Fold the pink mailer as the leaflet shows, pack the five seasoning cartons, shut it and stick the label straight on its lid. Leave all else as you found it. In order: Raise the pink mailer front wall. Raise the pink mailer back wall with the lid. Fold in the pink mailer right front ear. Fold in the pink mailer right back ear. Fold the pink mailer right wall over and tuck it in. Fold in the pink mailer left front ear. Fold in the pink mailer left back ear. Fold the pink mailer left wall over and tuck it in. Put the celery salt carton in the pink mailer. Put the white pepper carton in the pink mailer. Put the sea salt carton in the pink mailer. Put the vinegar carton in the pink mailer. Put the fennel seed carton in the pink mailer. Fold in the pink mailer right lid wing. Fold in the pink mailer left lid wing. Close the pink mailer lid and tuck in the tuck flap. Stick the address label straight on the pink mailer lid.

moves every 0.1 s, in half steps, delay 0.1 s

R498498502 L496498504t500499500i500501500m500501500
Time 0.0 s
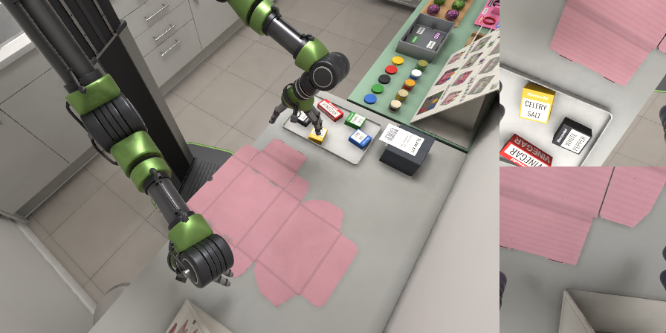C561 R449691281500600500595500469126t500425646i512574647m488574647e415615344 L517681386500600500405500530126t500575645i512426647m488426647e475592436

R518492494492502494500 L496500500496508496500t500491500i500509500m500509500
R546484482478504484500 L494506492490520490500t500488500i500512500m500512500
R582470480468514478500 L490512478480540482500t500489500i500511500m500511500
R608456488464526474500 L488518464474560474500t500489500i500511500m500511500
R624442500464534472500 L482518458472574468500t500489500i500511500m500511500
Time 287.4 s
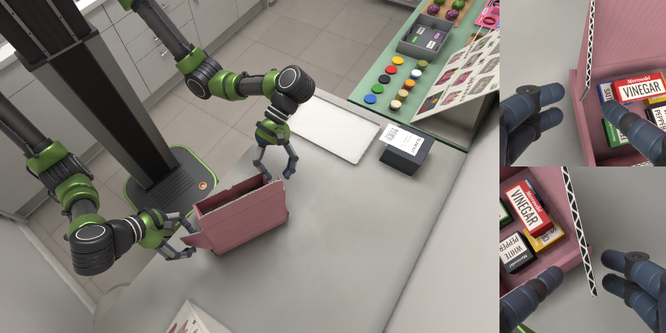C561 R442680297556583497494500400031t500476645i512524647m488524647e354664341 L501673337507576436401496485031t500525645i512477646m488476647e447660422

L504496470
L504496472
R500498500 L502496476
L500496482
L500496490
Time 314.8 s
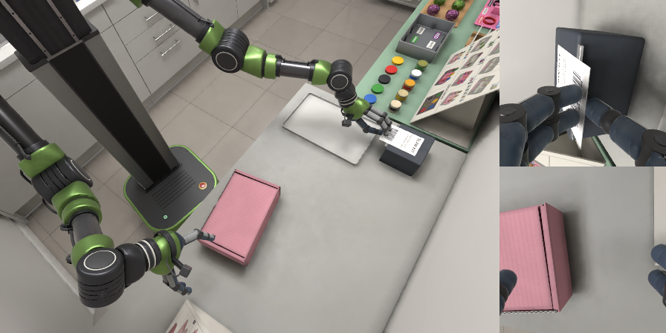C561 R449677283535594500453517413120t500431646i512569647m488567647e364652330 L589696386575534443473594520001t500509645i512492647m488492647e469647436

Lt500496498i500504498m500503498
Lt500491495i500507496m500507496
Rm500501500 Lt500488493i500510495m500510495
hold
Lt500490495i500510496m500510496
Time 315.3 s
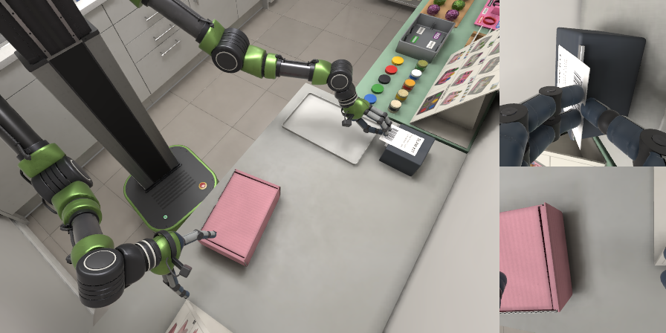C561 R449677283535594500453517413126t500425645i512574646m488574646e364652330 L589696386575534443473594520000t500507644i512493646m488493646e469647436

hold
hold
hold
hold
hold
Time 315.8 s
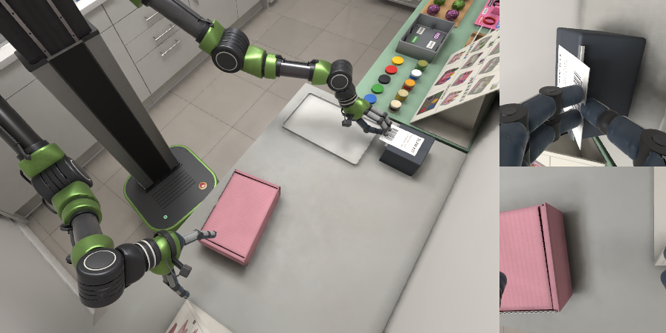C561 R449677283535594500453517413126t500425645i512574646m488574646e364652330 L589696386575534443473594520000t500507644i512493646m488493646e469647436

hold
L494498502
L488496508
L478492514
L466488524
L456484532
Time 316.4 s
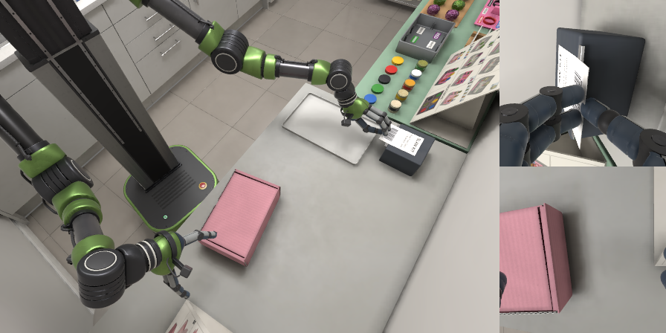C561 R449678283535594500453517413126t500425645i512574646m488574646e364652330 L588696387575534443473594520000t500507644i512493646m488493646e468649437

L456478532
L460476528
L462476526
R498500500 L464470528
R496500506 L462438528
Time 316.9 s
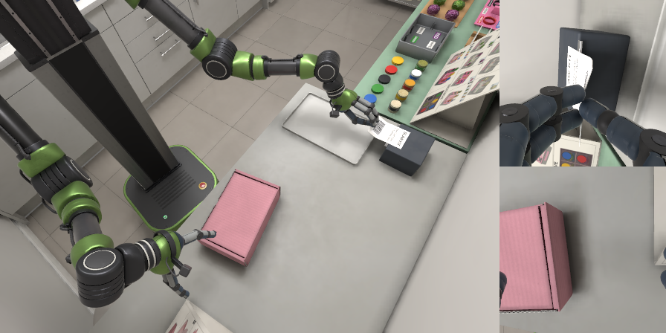C561 R449677283535594500453517413126t500425645i512574646m488574646e364652330 L579692393575534443473594521000t500506644i512493647m488494646e458658441

R492498512500498500500 L458404526
R490498518 L442406502500498498500
R490498520500496500500 L422432476
R492500522500496500500 L392454446500496500500t500492497i500511495
R492498522500496500500 L368460428500494500500
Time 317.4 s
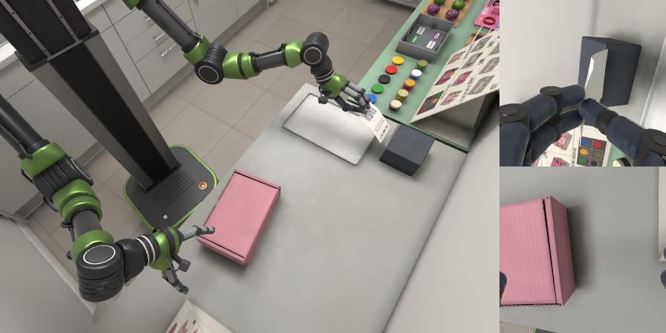C561 R448677287535594500455517413126t500425645i512574646m488574646e363654331 L565676393576534444472594520000t500506644i512493646m488494646e447666442

R492498520 L350464418500494500500
R492498518500498500500 L342468415500494500500
R494498512500498500500 L340476415498494500500
L340482415498492500500
L340488413
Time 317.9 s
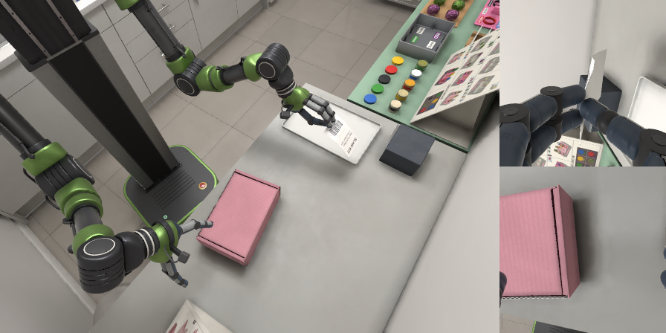C561 R447677290535594501456517412126t500425645i512574646m488574646e363656333 L536671377578535448471594519000t500506644i512494646m488494646e431673439

L340492413500494498500
L340494413500494498500
L340496415500492500500
L340498415500494500500
L342500415498494500500
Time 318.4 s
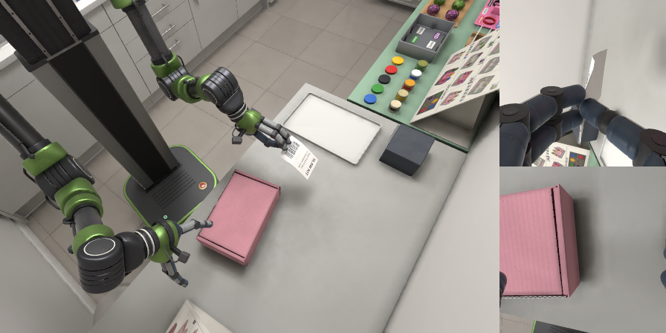C561 R447677290535594501456517412126t500425645i512574646m488574646e363656333 L502669358581534453470594517000t500506644i512494646m488494646e415677438

L342508415498494500500
L342514417498494500500
L342522417500494500500
R498498502 L348526420500494500500
L370524432
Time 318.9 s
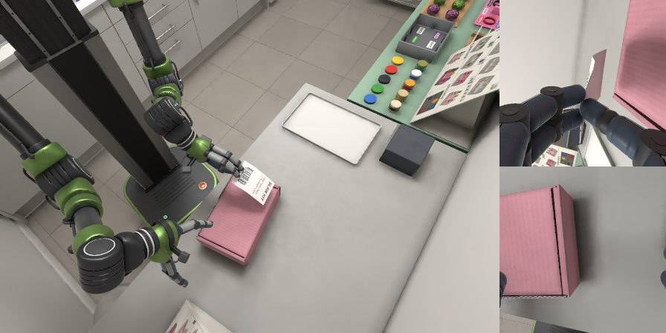C561 R447677290535594501456517412126t500425645i512574646m488574646e363655333 L469672340584534457470594516000t500506644i512494646m488494646e406678435

L398520450
L440512470
L472506488
hold
hold
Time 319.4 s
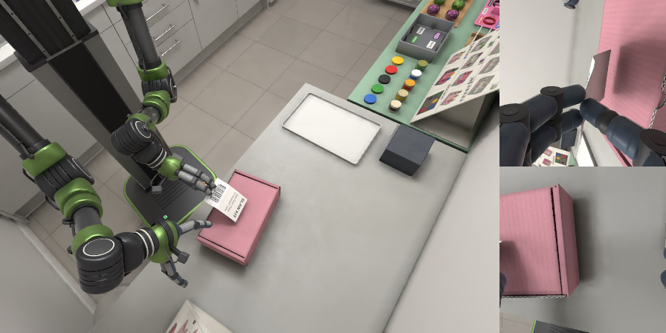C561 R447677290535594501456517412126t500425645i512574646m488574646e363656333 L453676331584534458470594515000t500506644i512494646m488494646e402676430

hold
hold
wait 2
L502498502
hold
hold
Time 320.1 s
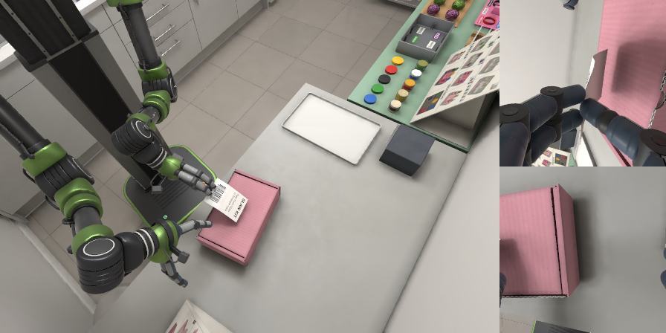C561 R447677290535594501456517412126t500425645i512574646m488574646e363656333 L453676331584534458469594515000t500506644i512494646m488494646e402677430

L500500504
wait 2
L500498502
L504498500
L512498494
R506498504500500502500 L522500490
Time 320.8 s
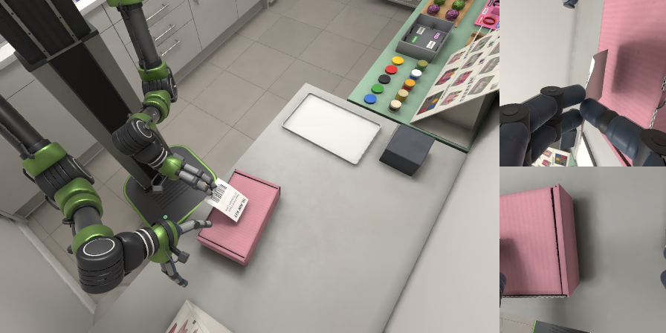C561 R447677290535594501456517412126t500425645i512574646m488574646e363656333 L453676331584534458469594515000t500506644i512494646m488494646e403677430

R518498506498500504500 L532500486
R534500508498500506500 L538502482
R548500510496498510500 L540504482
R556500514496498512500 L536512484t500493497i500511494m500510495
R560498516494498512500 L528522488
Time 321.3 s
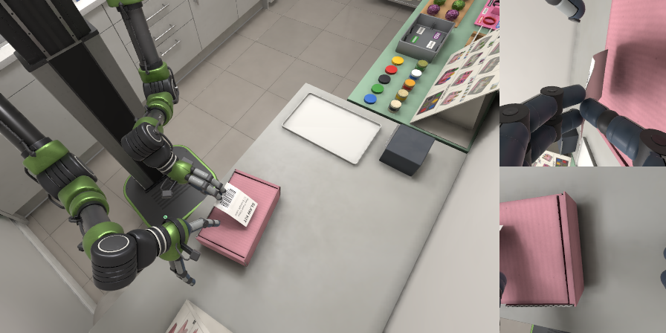C561 R454678291530595500456513411126t500425645i512574646m488574646e369651332 L461677327584534458469594515000t500506644i512494646m488494646e405675426

R560502518494498512500 L514530494
R558504522496500512500 L498536502
R552510528496500510500 L486540510502500504500
R544518536 L482540512504500506500
R532522538 L482536510504500508500
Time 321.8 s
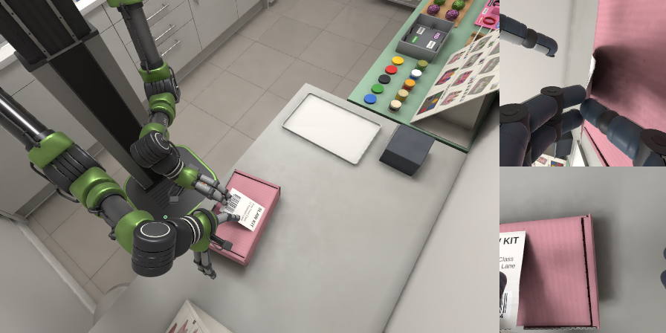C561 R465679295522597497456508411126t500425645i512574646m488574646e377644333 L462684327584535458468594516000t500506644i512494646m488494646e405676427

R522520536 L486530508504500510500
R512514526 L490520504
L496510504
L498504502
hold
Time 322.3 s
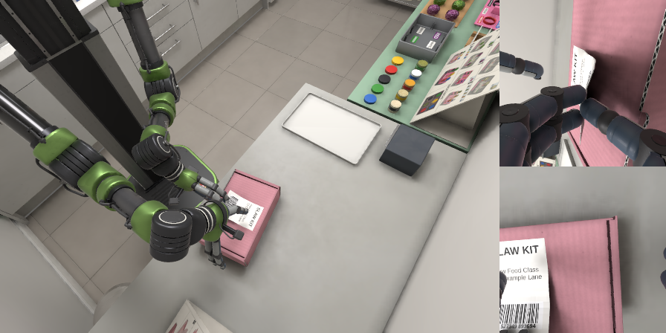C561 R469683300522598497456507411126t500425645i512574646m488574646e379644336 L460689328582540459464592518000t500506644i512494646m488494646e405676429

hold
hold
R500508504
R500518504
R502530506
R504538508
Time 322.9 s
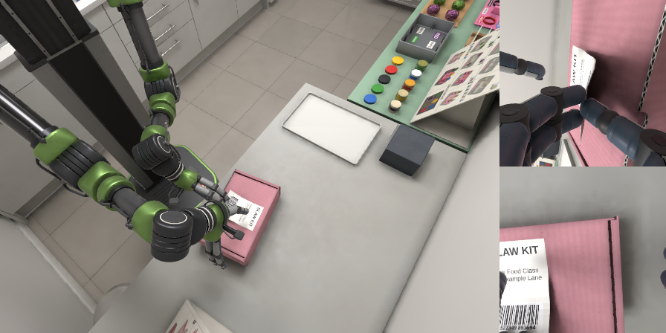C561 R469684301522598497456507411126t500425645i512574646m488574646e379645336 L460689328582540459464592518000t500506644i512494646m488494646e405676429

R504536508
R502532508
R502530504
R500530504
R498530502
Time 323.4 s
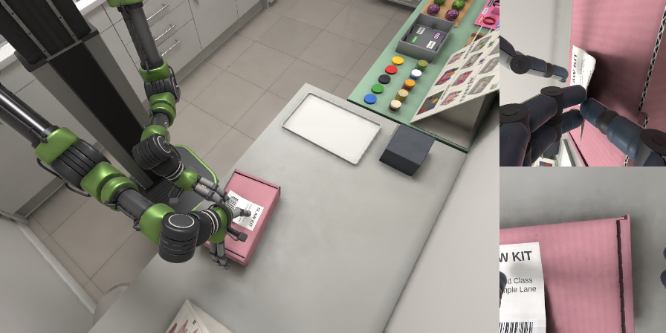C561 R470692302522598497456507411126t500425645i512574646m488574646e379645337 L460689328582540459464592518000t500506644i512494646m488494646e405676429

R498530502
R498526502
R498522502
R498520504t500501501
hold
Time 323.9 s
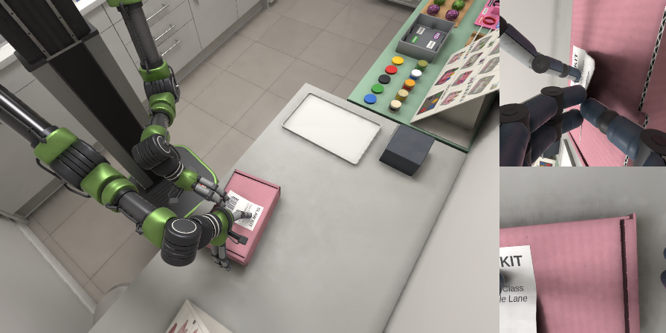C561 R470696301523597498456509411126t500423644i512574646m488574646e379645337 L460689328582540459464592518000t500507644i512494646m488494646e405676429

Rt500503502
Rt500504502
Rt500505502
R500514506494500506500t500505502
Rt500506503
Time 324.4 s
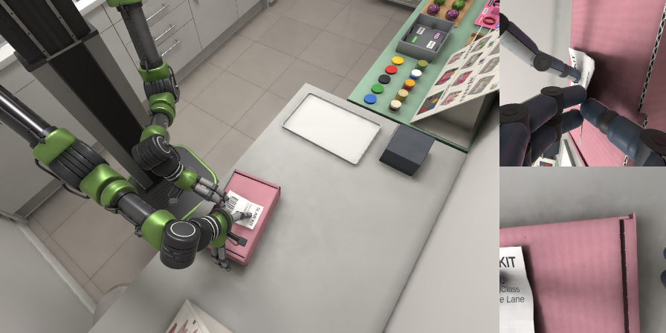C561 R470697301524597499456510411126t500422644i512574646m488574646e378645336 L460689328582540459464592518000t500507644i512494646m488494646e405676429

hold
Rt500506503
Rt500506503 L500498502t500496499i500505498m500505498
Rt500507503 L502496502t500499500i500501500m500501500
R498516504 L502494502t500502500i500498500m500498500
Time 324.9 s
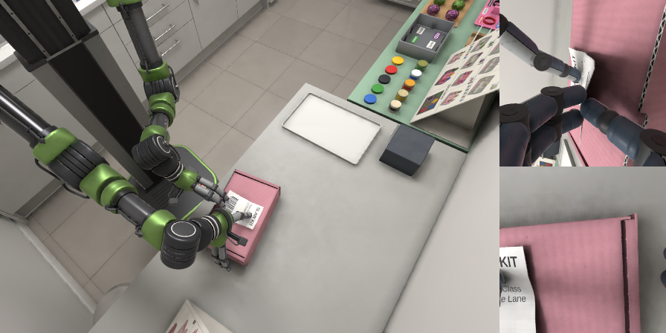C561 R470697301524597500456510411126t500423645i512574646m488574646e379645336 L460689328582540459464592518000t500507644i512494646m488494646e405676429

L504492500t500503500i500497500m500497500
L504492500t500504500i500496500m500496500
Rt500507502 L500492502t500509500i500492500m500491500
L494492506t500516500i500487500m500487500
Rt500508503 L486492508t500516500
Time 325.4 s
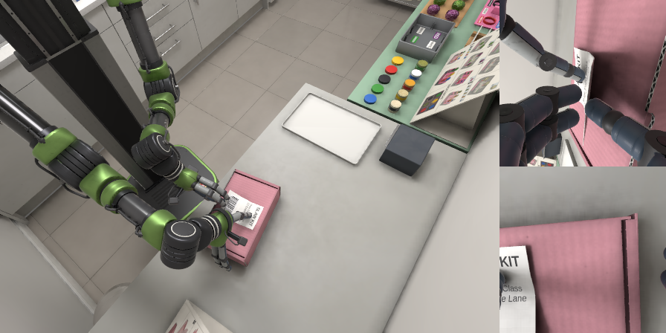C561 R470697301524597500456511411126t500424645i512574646m488574646e379645336 L460688328582540459464592518006t500512645i512489646m488489646e405676428

L478492514t500512499
L468494518t500506499
Rt500509504 L462494520t500502499
Rt500510504 L464496518t500496500
Rt500510504 L480494526t500494500
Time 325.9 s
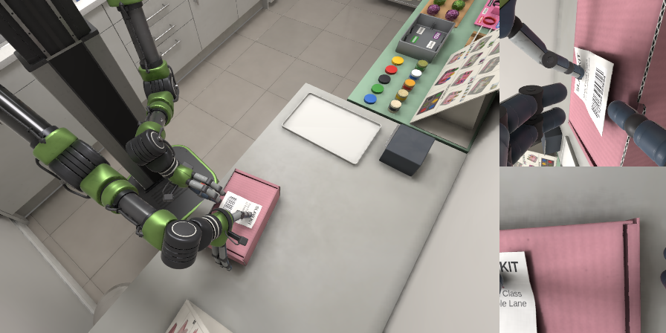C561 R470697302524597500457510410126t500423644i512574646m488574646e379645336 L456687330582540459464592518034t500530645i512479646m488478646e404677430

Rt500510504 L502482542t500494500
Rt500511504 L530470564t500496500
L558462582
R498506502 L582460592t500499501
R498492502t500512504 L598464592
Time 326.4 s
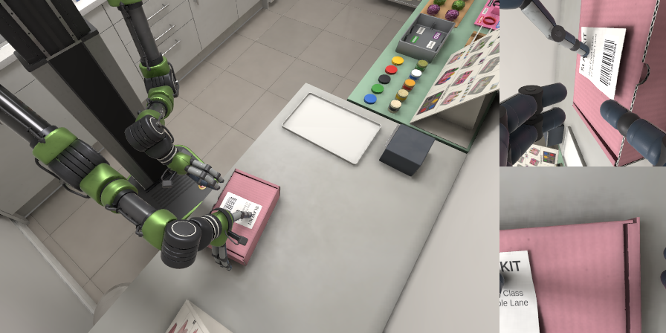C561 R470697302524597500457511411126t500423645i512574646m488574646e379645336 L457682340582540459464592518028t500523645i512478646m488478646e403678438

R490480504t500511504 L604466588502498500500
R478472508t500510504 L606468586
R466474516 L606466586
R456484522t500498499 L606466588
R458506522t500492497 L596468582
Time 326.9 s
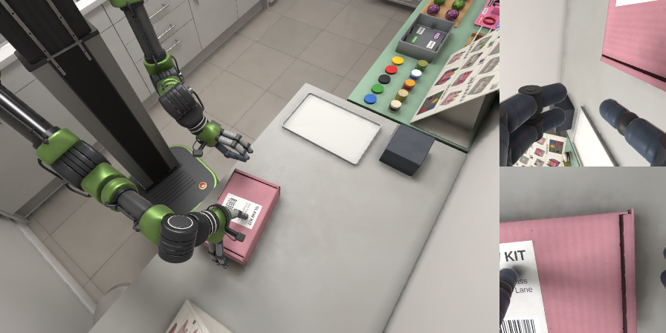C561 R468693303522597497456507411123t500434649i512574646m488574646e377648338 L479675359582541459463591518027t500523646i512478646m488478646e405679445

R472530514t500491497 L578474568
R488536506 L554482546
hold
R498506500 L510496508
R498492502
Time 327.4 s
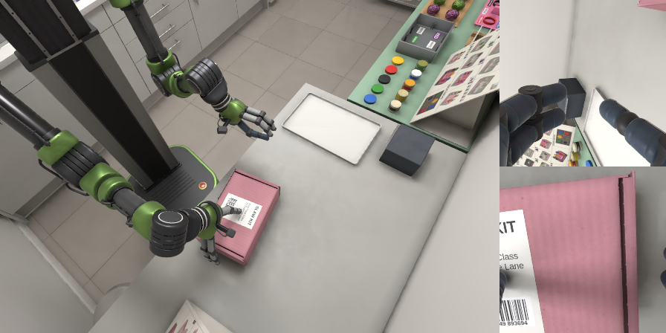C561 R463696305522597497456507411126t500425646i512574646m488574646e372653341 L495670372582541459463591518027t500523646i512478646m488478646e408679445

R492480508
R478470514
R462472520
R452486524
R458508520
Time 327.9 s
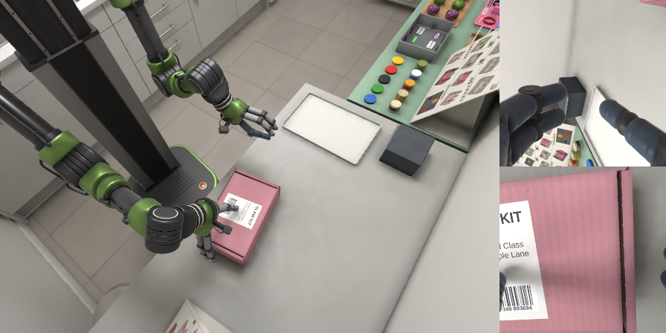C561 R460693307522598497456507411126t500425646i512574646m488574646e370656342 L496670372582541460463591518027t500523646i512478646m488478646e408679445

R474534512
R488540506
R496530502
R498504502
R498488502
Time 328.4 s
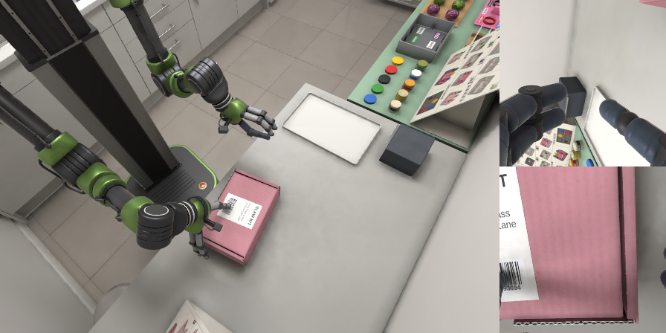C561 R455696309522597497456507411126t500424645i512574646m488574646e366660345 L495670372582541460464591518027t500523646i512478646m488478646e408679445

R500470502
R504454500
R506454500
hold
R500486500
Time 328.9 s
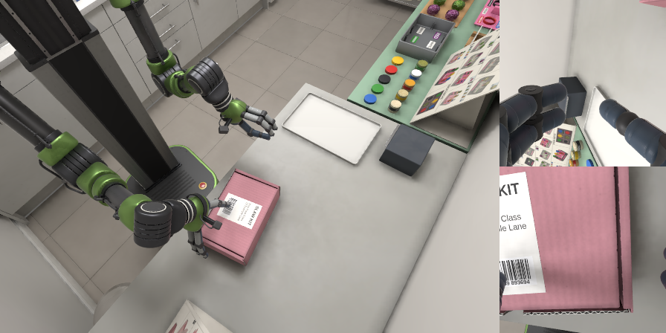C561 R455691309522598497456507411126t500425646i512574646m488574646e367659344 L495670372582541460464591518027t500523646i512478646m488478646e408679445

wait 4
R498498502
hold
hold
hold
R490480494 L510492518t500508500i500491500m500491500
R480462486 L526482540t500511500i500489500m500489500
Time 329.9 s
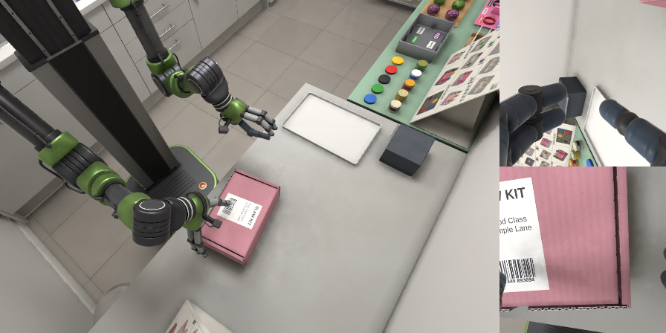C561 R455689309521598497456507411126t500425646i512574646m488574646e368658344 L495670372582541460464591518028t500523646i512478646m488478646e408679445

R468440476500500498500 L544472564
R456430470502500496500 L558466582i500495500m500495500
R444428462504500492500 L564462590
R434432458504502488500 L564462592
R428436454504502486500 L554468578
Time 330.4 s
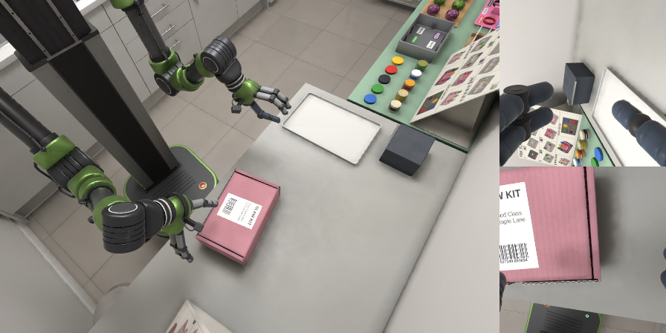C561 R446675302526597498456510411126t500425646i512574646m488574646e364658339 L508664389582541459463591518049t500534646i512468646m488468646e412679446

R426442456506502484500 L542474562
R436450462506504484500 L524484538
R450462470504504486500
R470476482
R484488492
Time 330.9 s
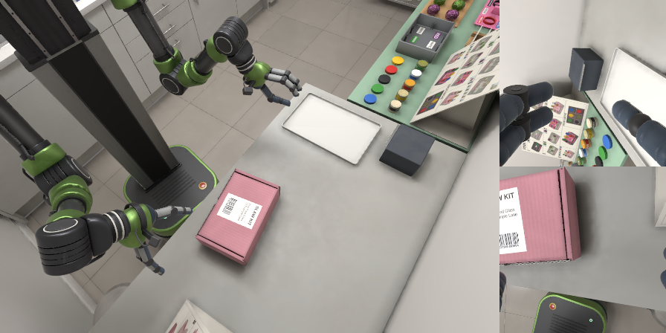C561 R435666294536593500455517412126t500425646i512574646m488574646e358659335 L513660397582541460464591518049t500534646i512468646m488468646e416678446

hold
hold
hold
hold
hold
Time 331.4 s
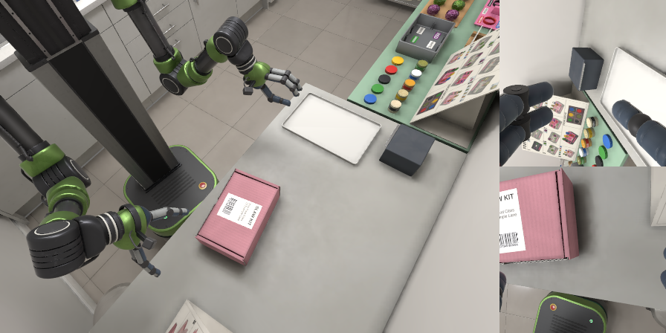C561 R434665294536593500455518412126t500425646i512574646m488574646e357660335 L513660397582541460464591518049t500534646i512468646m488468646e416678446

hold
hold
hold
hold
hold
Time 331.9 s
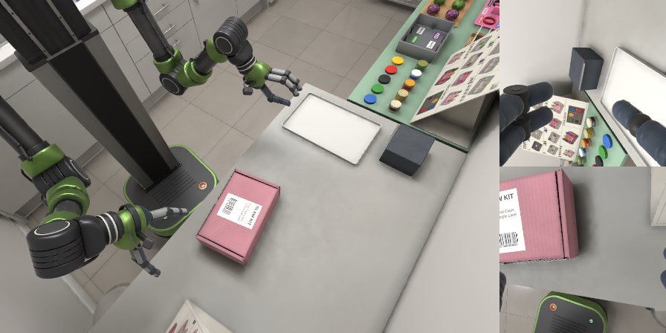C561 R434665294536593500455518412126t500425646i512574646m488574646e357660335 L513660397582541460464591518049t500534646i512468646m488468646e416678446

done
